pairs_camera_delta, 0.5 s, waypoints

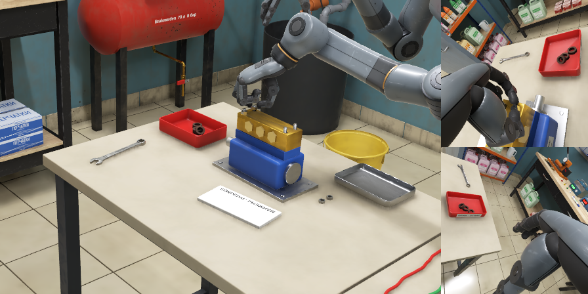R 179 -335 1960, -5 90 43, -100 -6 0, 96, tips 17 -13 122, 29 106 123, 6 107 125, -18 107 121. L 76 -89 1703, -4 90 43, 100 6 -2, 2, tips 18 -32 107, 25 -57 109, 6 -44 72, -13 -40 65. Base. Camera 787, 5 -90 -43

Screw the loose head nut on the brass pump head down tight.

R: position x=+0 y=+0 z=+0 | L: position x=-1 y=+0 z=+2 rotation rx=-2.5 ry=+51.8 rz=+24.3 grip=-2 thumb thumb_x=+1 thumb_y=-8 thumb_z=-3 index index_x=-1 index_y=+9 index_z=-5 middle middle_x=+0 middle_y=+0 middle_z=-3 ring ring_x=+0 ring_y=-1 ring_z=-2 | base forward=+0 left=+0 turn_left=+0.0
